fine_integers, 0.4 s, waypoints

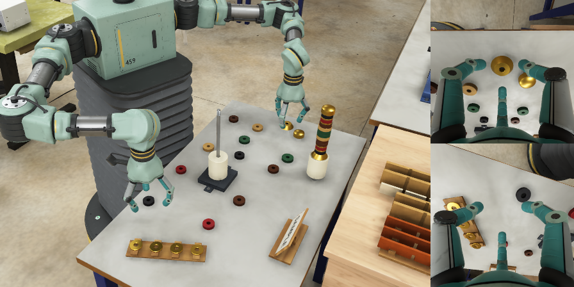R 503 -238 69, 0 0 -100, -14 99 0, 76, tips 0 -45 146, 40 23 146, -40 23 146. L 435 369 34, 0 0 -100, 61 79 0, 65, tips 0 41 147, 35 -20 147, -35 -20 146. Base. Camera 1256 -620 888, -62 50 -61, 62 78 1
50349,-23823,6887,-2129,31335,52,7558,0,-4538,14640,3987,2318,14646,-3979,2281,14639,43541,36851,3369,10151,29708,34,6524,0,4052,14690,3541,-1999,14654,-3541,-2001,14628,0,0,0

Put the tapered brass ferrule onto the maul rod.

50339,-23830,6891,-2127,31331,45,7551,0,-4466,14635,4034,2347,14639,-3952,2314,14632,43492,36913,1170,10145,29715,21,6502,0,3997,14666,3552,-1997,14648,-3552,-1998,14621,1,14,3
